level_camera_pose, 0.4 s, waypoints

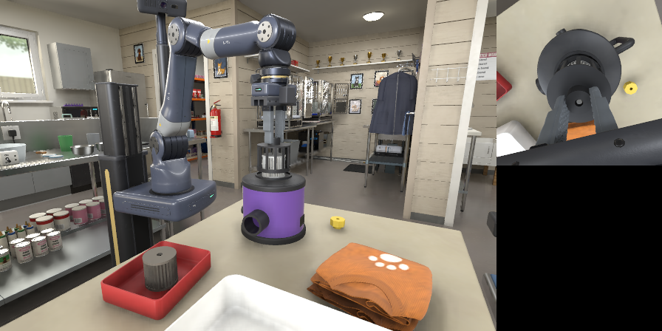R 60 67 629, 0 100 1, 69 0 72, 28. Base. Camera 299, 0 21 98, 100 1 0
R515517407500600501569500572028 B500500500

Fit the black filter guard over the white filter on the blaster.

R515518407499600500569500572000
